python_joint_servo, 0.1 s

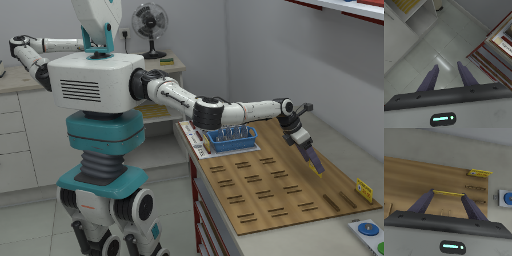R joints 95 125 -105 97 -110 55 31, 220 -754 920, 28 -38 -88, -79 -61 1, 89. L joints 125 64 -121 120 -97 69 56, 489 290 1039, 42 0 -91, 0 -100 0, 60. Torso joints 397. Base. Camera -1221 -1027 1665, 82 43 -38, 44 -90 -7
right.servo_j([1.667, 2.176, -1.834, 1.701, -1.914, 0.963, 0.549])
right.gripper.move(0.089)
left.servo_j([2.185, 1.118, -2.106, 2.100, -1.693, 1.210, 0.983])
left.gripper.move(0.060)
torso.move(0.397)
base.move(0.000, 0.000, 0.000)

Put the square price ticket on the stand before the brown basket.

right.servo_j([1.675, 2.154, -1.837, 1.894, -2.026, 1.049, 0.777])
right.gripper.move(0.076)
left.servo_j([2.180, 1.119, -2.109, 2.100, -1.699, 1.204, 0.985])
torso.move(0.400)
